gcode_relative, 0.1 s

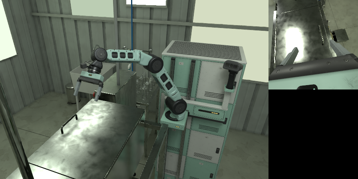R 726 -507 1671, 66 -4 -75, 1 -100 6, 110. Camera 1497 48 2201, -82 -31 -47, -35 94 0

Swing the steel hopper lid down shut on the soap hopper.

M2
